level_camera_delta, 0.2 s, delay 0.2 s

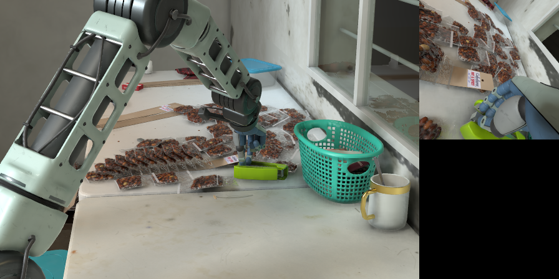R 76 527 1499, 0 100 1, 32 -1 95, 3, tips 13 32 103, 20 49 105, 5 47 105, -8 34 56, -18 33 50. Camera 562, 0 30 95, 100 0 0

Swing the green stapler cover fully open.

R499503493500500500556t501467499i500515500m499532499r500500500l500500500
